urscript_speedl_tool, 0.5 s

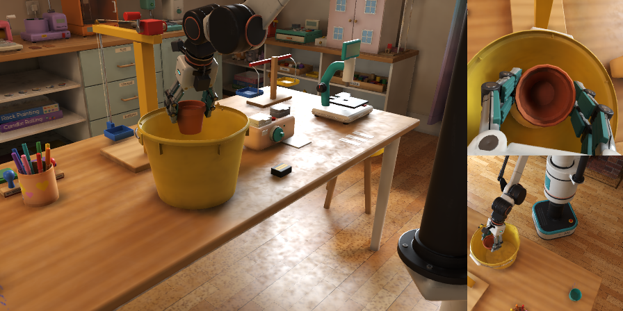R -114 338 1025, -21 89 41, 89 0 46, 81. Camera 556, 0 41 91, 100 0 0

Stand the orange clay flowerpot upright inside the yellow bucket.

speedl(in_tool([-0.095, 0.001, 0.183, 0.00, 0.00, 0.00]), a=5)
rq_move(112)
